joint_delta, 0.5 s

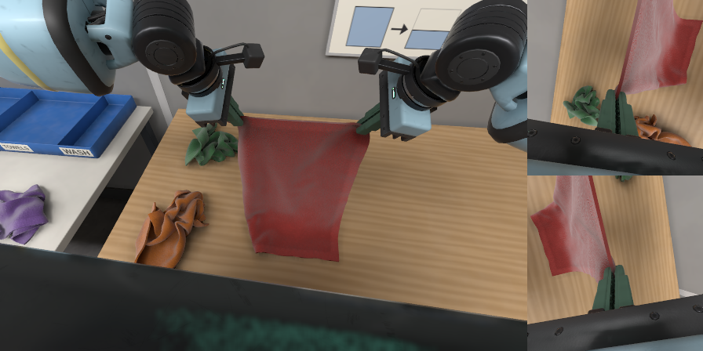R joints 88 41 -66 113 73 -84 -27, 484 -125 1137, 40 28 -87, 90 3 42, 3. L joints 115 42 -100 114 82 -65 -16, 476 118 1136, 41 -25 -87, -91 -2 -42, 3. Torso joints 515. Base. Head 8 50. Camera 91 11 1435, 64 9 -77, 14 -99 0

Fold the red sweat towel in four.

R557476491484507442518499 L553440501468519407531500 T501 B500500500 E500500
